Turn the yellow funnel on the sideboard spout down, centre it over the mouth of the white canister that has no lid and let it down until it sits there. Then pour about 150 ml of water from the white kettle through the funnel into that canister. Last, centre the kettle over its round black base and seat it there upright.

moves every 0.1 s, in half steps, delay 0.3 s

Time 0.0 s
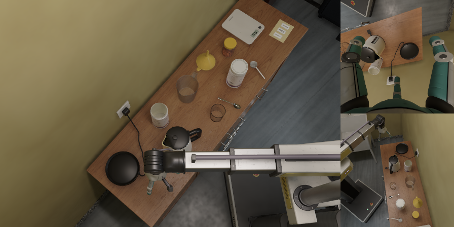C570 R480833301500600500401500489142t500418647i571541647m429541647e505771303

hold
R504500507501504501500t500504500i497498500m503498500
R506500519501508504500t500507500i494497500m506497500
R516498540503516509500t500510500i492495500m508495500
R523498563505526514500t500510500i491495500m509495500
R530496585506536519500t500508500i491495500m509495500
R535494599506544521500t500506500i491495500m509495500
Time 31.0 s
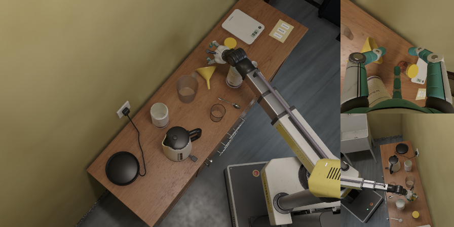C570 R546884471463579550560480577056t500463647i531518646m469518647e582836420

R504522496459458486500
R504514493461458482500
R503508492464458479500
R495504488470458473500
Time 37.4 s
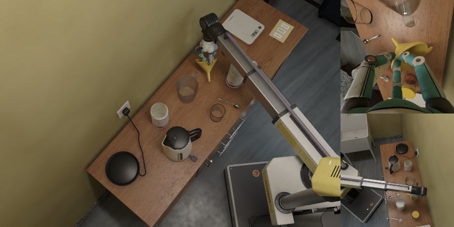C570 R540884461507594465483535592000t500487646i507502646m496501646e551826462

R500444500e501456501
R500444500e501456501
R500442500e500456503
R500444500e500456503
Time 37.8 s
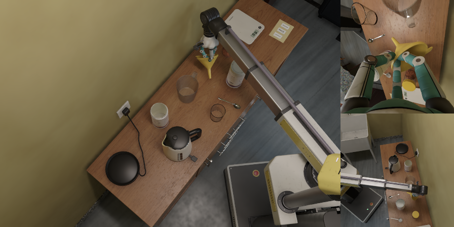C570 R540874461507594465483535592000t500487646i507502646m496501646e551816462

R500444500e501456501
R500446500e500456500
R500452500e502456496
R501464499e503462494
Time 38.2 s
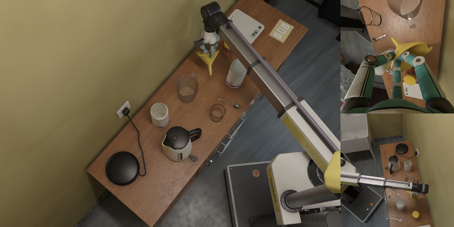C570 R540864461507594465483535592000t500487646i507502646m496501646e551806462

R501478499e502478496
R500494500
hold
hold
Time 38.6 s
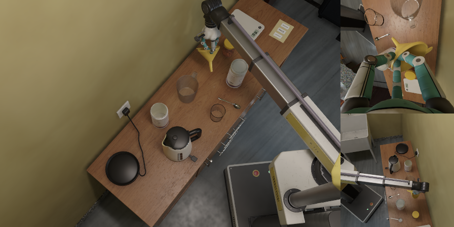C570 R540856461507594467483534593000t500487646i507502646m496501646e551798461

hold
R495502494500498506500
R488502484501494510500
R477502467502486517500
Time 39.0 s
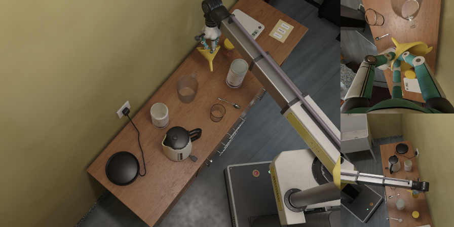C570 R540856461507594467483534593000t500487646i507502646m496501646e551798461

R465502454503480524500
R457502442506476530500
R450502435509472533500
R449500430512470533500
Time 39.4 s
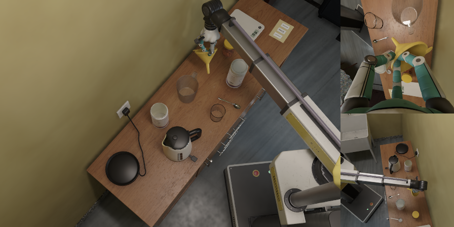C570 R535856455498595468471530591000t500487646i507502646m496501646e551798454

R450498432514470533500
R450496432517470533500
R450494435519470532500
R450492435520470530500
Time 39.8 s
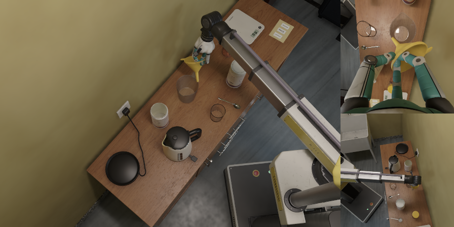C570 R525856442484595473450516585000t500487646i507502646m496501646e551798442

R450492435522470529500
R450490435523470528500
R450486435525470526500
R450484435527472526500
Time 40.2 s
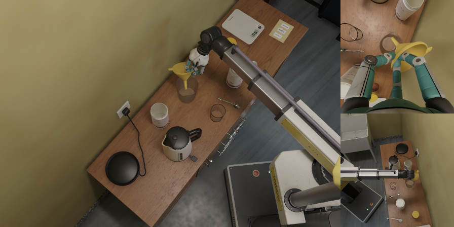C570 R513855427466592482429487570000t500487646i507502646m496501646e551798419

R450484432529472525500
R452486428529470519500
R452488428529468514500
R456492432529470508500
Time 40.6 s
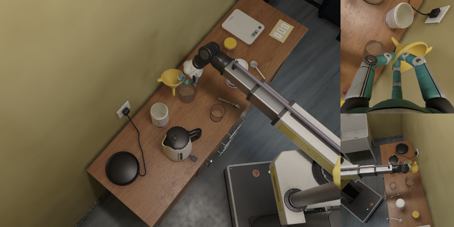C570 R502852413452587492421461548000t500487646i507502646m496501646e550798401

R463498436527472505500
R469500447521476499500
R476502457517480498500
R484502471510486499500
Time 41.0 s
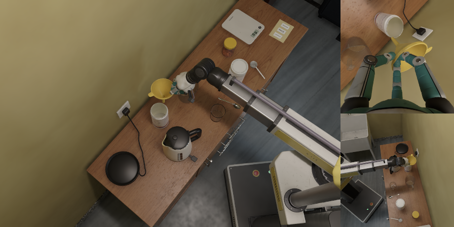C570 R493850400447585498417449524000t500487646i507502646m496501646e546798389

R492502483506492497500
R496500493
hold
R500500500
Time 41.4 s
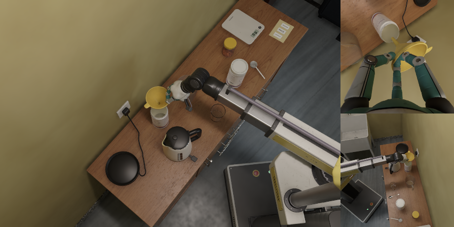C570 R488851391449586501414449506000t500487646i507502646m496501646e541798378

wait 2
R501508501e503510500
R501522501e503524500
R500536500e501536499
R500548500e496542498
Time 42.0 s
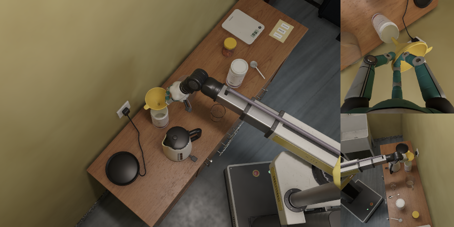C570 R488851391449586501414449506000t500487646i507502646m496501646e541798378

R500556500e494546500
R500556500e496546498
R500554500e499544499
R501552499501500504500e501544499
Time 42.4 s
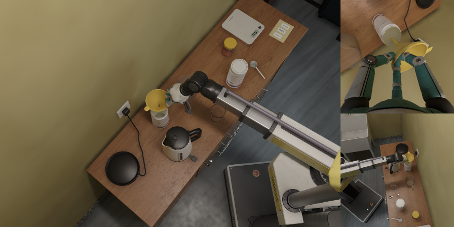C570 R488857391449586501414449506000t500487646i507502646m496501646e541804378

R500554500e500544500
R500552500e500544500
R500552500e499544501
R501546501e503544500
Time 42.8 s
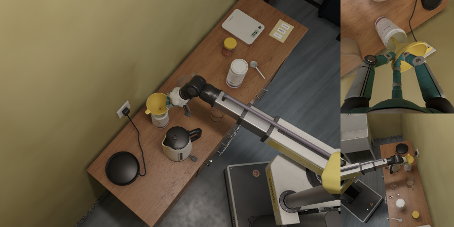C570 R488869391450587501413450506000t500487646i507502646m496501646e540817378

R501536501e507540502
hold
hold
hold
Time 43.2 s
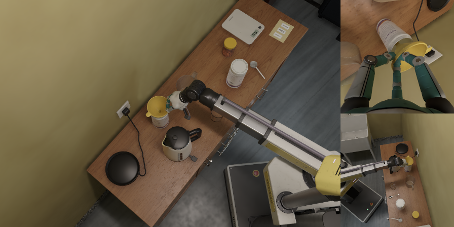C570 R488879391449586501414449506000t500487646i507502646m496501646e541827378

Rm517491489
hold
Rt500509495i487494492m514493491
Rt500504498i495498497m505497497
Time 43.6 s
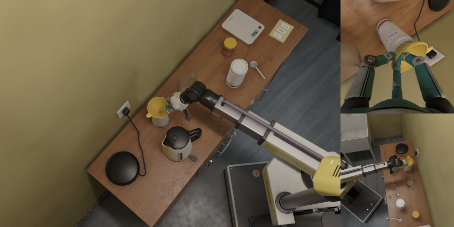C570 R488880391449586501414449506000t500487646i507502646m496501646e541827378

Rt500499500i500501500m499500500
hold
Ri500500499m499500500
Rt500500499i500500499m499500499
Rt500498499i502501499m498501499
Rt500493500i506504500m494504500
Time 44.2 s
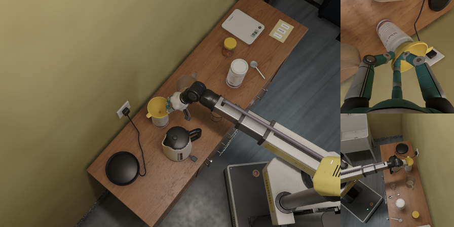C570 R488880391449586501414449506004t500485646i508503646m495502647e541827378

Rt500489500i510507500m488508500
Rt500489501i511508501m486509501
hold
Rt500498500i505504501
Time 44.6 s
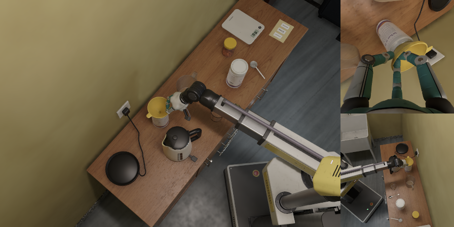C570 R488880391449586501414449506009t500482646i510504645m492504646e541827378

Rt500501500
R504494499500500506500t500502500i501501500m499501500
R510486499500500514500t500502500
R523470498499500525500
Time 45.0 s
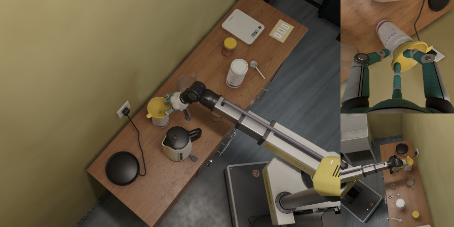C570 R488880391449586501414449506034t500472647i521512646m479512647e541827378

R533454497502502537500t500499500i502501500m498501500
R536448491500518538500t500495500i505503500m495503500
R530452483499536534500t500492500i507504500m492504500
R521458472496546528500t500490500i509505500m491505500
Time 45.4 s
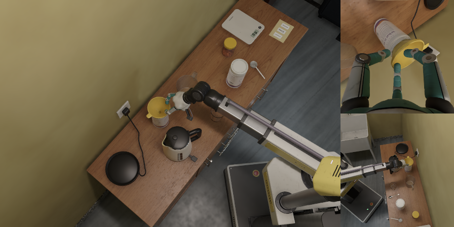C570 R491875391438578501422438506035t500474646i522513646m478513647e553827376

R515460467495550527500t500490500i510505500m490505500
R513462461492548527500t500489500i510506500m490506500
R510462455489544527500t500489500i510506500m490506500
R507466455486540526500t500489500i510506500m490506500
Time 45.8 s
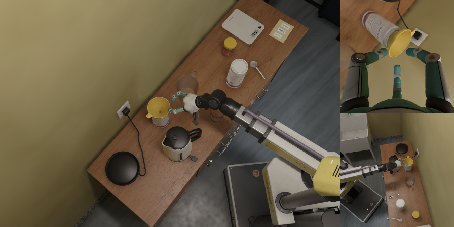C570 R496865387424562519443422525054t500464647i530517647m470517647e565827360

R506472456485538525500t500489500i510506500m490506500
R504476458485536525500t500489500i510506500m490506500
R503476456485534525500t500489500i510506500m490506500
R500476459485534525500t500489500i510506500m490506499
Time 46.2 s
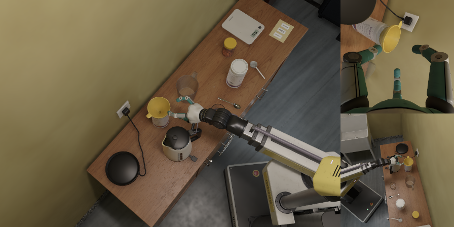C570 R498858379422550538469417546082t500450647i542524647m458524647e569827343

R500476459485536525500t500489500i510506500m490506499
R500476453485538528500t500489500i510506500m490506500
R503476448485538531500t500490500i510505500m490506500
R506476442483540532500t500491500i510505500m490505500
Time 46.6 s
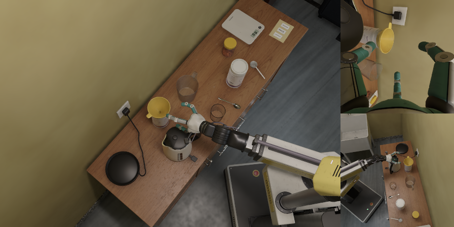C570 R499853370426541553497419559110t500436647i554532647m446531647e568827329

R512478440483544535500t500491500i508505500m492504500
R516478438483544538500m495503500
R518478440486544538500i502501500
R518480443487540536500
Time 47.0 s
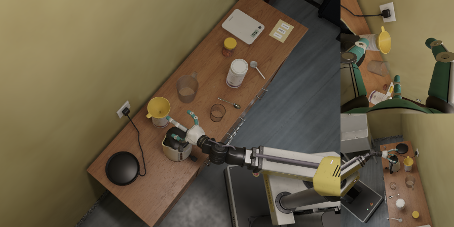C570 R500848358435533568531430564140t500423647i568539647m432539647e564827312

R516482447490536534500
R516486458493530528500
R512490466494524522500
R508494476495516515500
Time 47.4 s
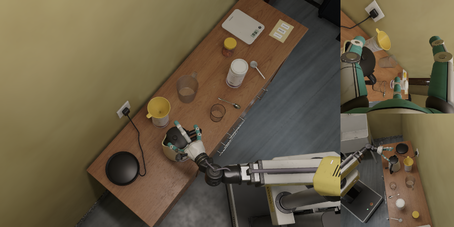C570 R504843346450526583566449556142t500418647i571541647m429541647e559827296

R505496485498510510500
R503498492
hold
hold
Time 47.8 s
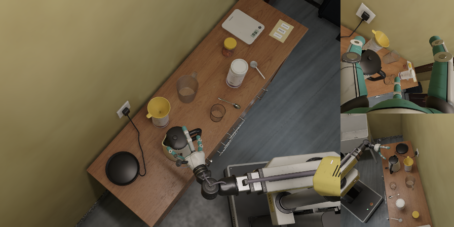C570 R507841340460523589580462546142t500418647i571541647m429541647e556827289

R500500503500500500500
hold
R500500500t500495498i504502498m496502498
Rt500486492i512507493m488507493
